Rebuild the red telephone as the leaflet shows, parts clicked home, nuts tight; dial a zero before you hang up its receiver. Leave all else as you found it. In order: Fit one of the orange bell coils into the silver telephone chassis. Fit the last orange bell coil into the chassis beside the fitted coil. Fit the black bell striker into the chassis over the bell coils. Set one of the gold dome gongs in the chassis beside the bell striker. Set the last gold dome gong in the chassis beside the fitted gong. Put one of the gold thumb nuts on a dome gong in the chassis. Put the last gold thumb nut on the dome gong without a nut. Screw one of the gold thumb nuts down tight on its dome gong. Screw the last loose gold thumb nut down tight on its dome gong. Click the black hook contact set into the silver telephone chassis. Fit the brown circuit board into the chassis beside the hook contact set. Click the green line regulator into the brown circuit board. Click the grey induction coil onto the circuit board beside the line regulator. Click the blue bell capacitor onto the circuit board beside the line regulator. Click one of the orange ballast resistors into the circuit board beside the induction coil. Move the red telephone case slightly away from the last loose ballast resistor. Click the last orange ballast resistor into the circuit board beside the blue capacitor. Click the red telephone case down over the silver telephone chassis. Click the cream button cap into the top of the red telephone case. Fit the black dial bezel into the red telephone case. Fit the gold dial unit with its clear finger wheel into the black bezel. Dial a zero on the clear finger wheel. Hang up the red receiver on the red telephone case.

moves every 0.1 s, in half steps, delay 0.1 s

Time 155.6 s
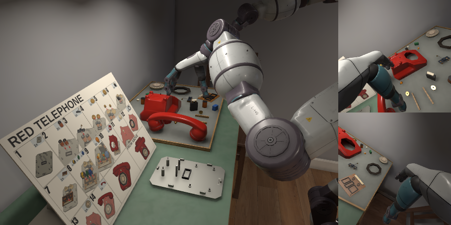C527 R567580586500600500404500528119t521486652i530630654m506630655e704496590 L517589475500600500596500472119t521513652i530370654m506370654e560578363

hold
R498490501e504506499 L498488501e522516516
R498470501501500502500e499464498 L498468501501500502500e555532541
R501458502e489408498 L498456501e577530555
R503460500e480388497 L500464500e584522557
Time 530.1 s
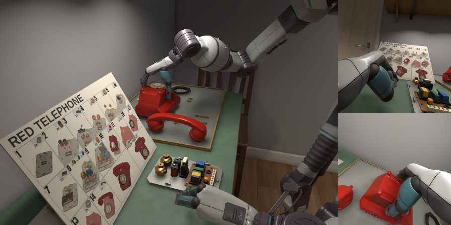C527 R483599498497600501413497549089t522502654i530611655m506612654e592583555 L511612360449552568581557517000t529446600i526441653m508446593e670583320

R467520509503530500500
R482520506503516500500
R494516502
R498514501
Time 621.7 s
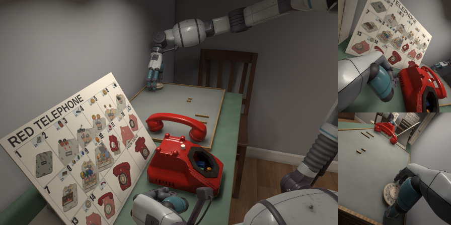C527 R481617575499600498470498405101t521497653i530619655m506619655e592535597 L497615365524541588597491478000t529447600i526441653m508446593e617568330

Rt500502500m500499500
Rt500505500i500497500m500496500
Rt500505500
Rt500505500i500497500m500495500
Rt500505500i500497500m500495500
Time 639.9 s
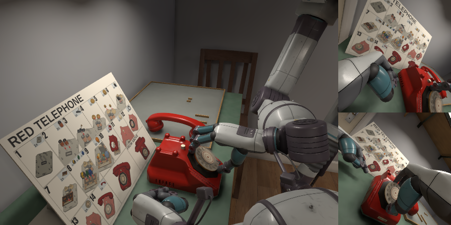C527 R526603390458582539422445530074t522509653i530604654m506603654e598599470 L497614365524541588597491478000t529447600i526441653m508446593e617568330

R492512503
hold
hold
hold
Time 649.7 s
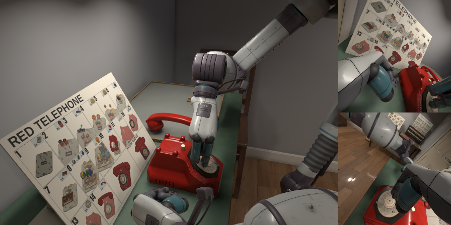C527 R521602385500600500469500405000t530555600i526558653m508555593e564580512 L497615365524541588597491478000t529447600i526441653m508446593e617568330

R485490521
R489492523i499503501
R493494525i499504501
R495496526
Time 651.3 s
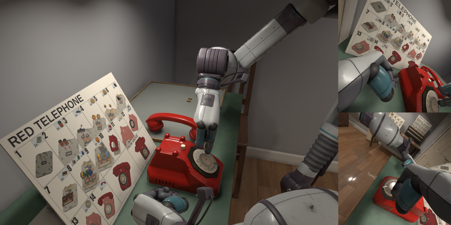C527 R527603399499600500469500405000t530554600i526559653m508555593e570582526 L498615365524541588597491478000t529447600i526441653m508446593e617568330

R517520483
R515518479i499505501
R508514477
R505512476i499506502
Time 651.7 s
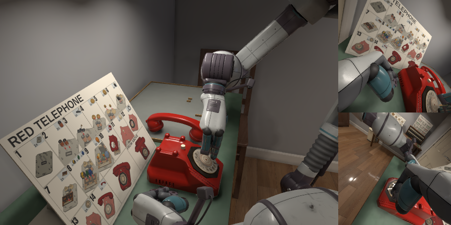C527 R531606395500600500469500405000t530554600i526559653m508555593e571584523 L498614365524541588597491478000t529447600i526441653m508446593e617568330

R502510479
R500508483
R501508487
hold
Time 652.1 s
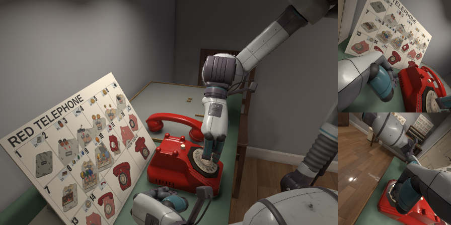C527 R530606392500600500469500405000t530554600i527553651m508555593e571584521 L497614365524541588597491478000t529447600i526441653m508446593e617568330

hold
Ri497513504
R502504493i497514504
R507498492i497516505
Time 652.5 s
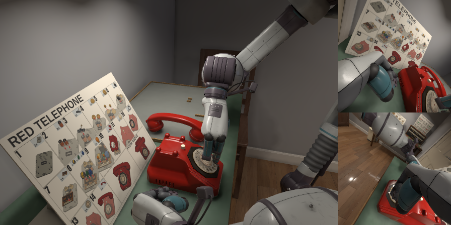C527 R531606392500600500469500405000t530553600i527555652m508555593e571584520 L498614365524541588597491478000t529447600i526441653m508446593e617568330

R510494493i497513503
R510486493
R508484494
R506490498i499502501
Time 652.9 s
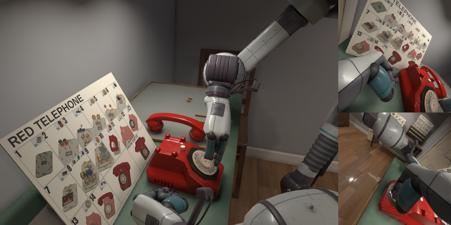C527 R532604391499600500469500405000t530555600i525565655m508555593e570584519 L497615365524541588597491478000t529447600i526441653m508446593e618568330

Ri501496499
Ri501494498
hold
hold
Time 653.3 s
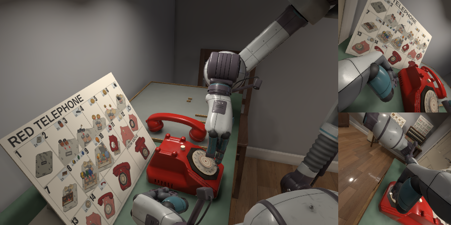C527 R533603391499600500469500405000t530555600i526561654m508555593e570584519 L497615365524541588597491478000t529447600i526441653m508446593e617568330

Ri500499500
Ri500499500
Ri500499500
hold
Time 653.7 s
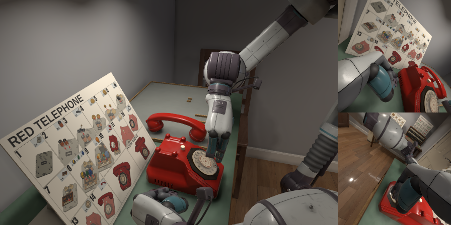C527 R533603391499600500469500405000t530555600i526560654m508555593e570584519 L497615365524541588597491478000t529447600i526441653m508446593e617568330

Ri500499500
hold
hold
hold
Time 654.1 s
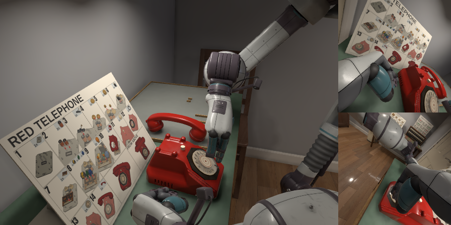C527 R533603391499600500469500405000t530555600i526560654m508555593e570584519 L497615365524541588597491478000t529447600i526441653m508446593e617568330

hold
R500492500
R500484500
hold
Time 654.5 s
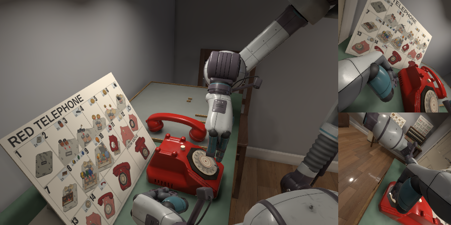C527 R533602391499600500469500405000t530555600i526560654m508555593e570584519 L497615365524541588597491478000t529447600i526441653m508446593e617568330

R500496500
hold
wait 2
Rt500501507i499510503m500500505
Rt497490535i498529505m499506525
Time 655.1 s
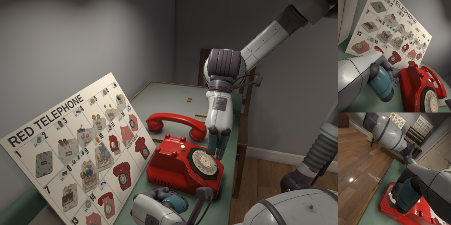C527 R533601391500600500469500405000t530555601i526562654m508554594e570584519 L497615365524541588597491478000t529447600i526441653m508446593e617568330

Rt493460552i500553503m498533551
Rt493438543i504557498m498562553
Rt495442519m499561534
Rt498470502i504522496m500540510
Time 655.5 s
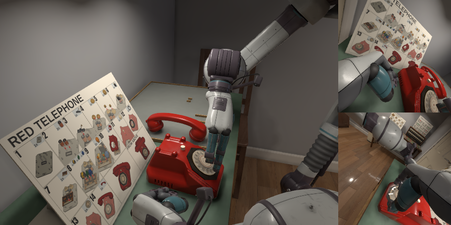C527 R533601391500600500469500405094t522500654i528620656m506608654e570584519 L497615365524541588597491478000t529447600i526441653m508446593e617568330

Rt499488498i502510497m500519500
Rt499494498m500511499
hold
hold
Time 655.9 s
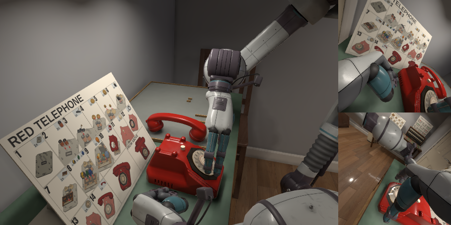C527 R533601391500600500469500405119t521487652i529630653m506629654e570584519 L497615365524541588597491478000t529447600i526441653m508446593e617568330

R498486501t500507501i500493501m500494500
R496468508t500512501i500489501m500490500
R485450531t500514501i500488501m500488500
R474444556498500501500t500512500i500489500m500489500
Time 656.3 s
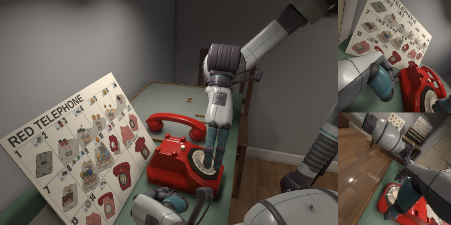C527 R531595393499600500469500405102t521497653i529619655m506620654e567581521 L497615365524541588597491478000t529447600i526441653m508446593e617568330

R462450583496502501500t500511500i500490500m500489500
R455464600496504501500t500511500i500489500m500489500
R450478611496506501500t500511500i500489500m500489500
R448486612496506501500t500511500i500489500m500489500
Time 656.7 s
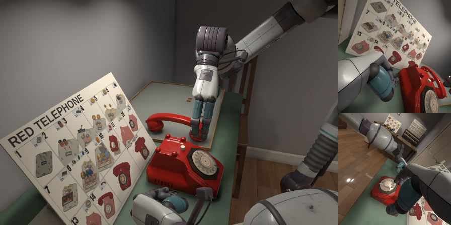C527 R522586414498600496466496406075t521511653i529605655m506606654e568575539 L497615365524541588597491478000t529447600i526441653m508446593e617568330

R447492611494504502500t500503500i500495500m500494500
R449498609494504502500t500504500i500498500m500499500
R450508608496504501500t500499500i501499500m500499500
R453516599496504501500t500503500i501496500m500496500
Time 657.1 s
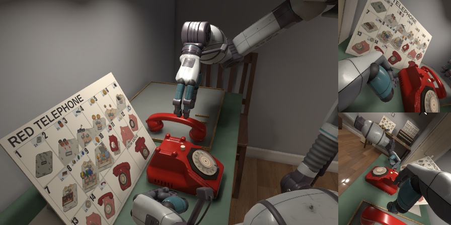C527 R511586437496600492464491407063t521517653i529600655m506601654e575568560 L497615365523541588597491478000t529447600i526441653m508446593e618568330

R464524576t500504500
R475528553t500503500i500498500m500499500
R485526531t500510499i499494499m500498499
R494522512t500501500i500499500m500499500
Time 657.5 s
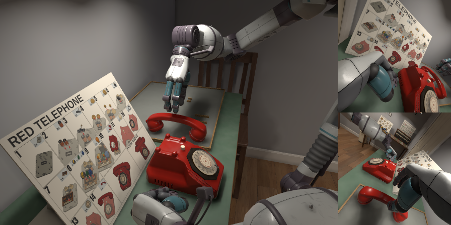C527 R505591450496599491463490408055t521521653i530595654m506597654e580564569 L497615365524541588597491478000t529447600i526441653m508446593e618568330

R498518504t500505500i500496500m500497500
R498512501t500496501i500502501m500499501
Ri500502500
Rt500497500
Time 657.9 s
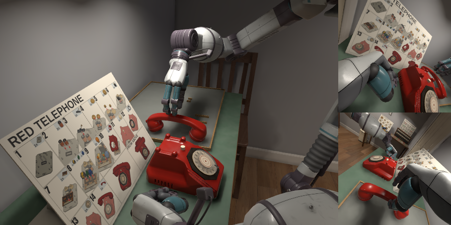C527 R505594450496600491463490408053t521521653i530594655m506595655e581565569 L497615365524541588597491478000t529447600i526441653m508446593e617568330

hold
hold
hold
R500516497502500499500
R500530497503500500500
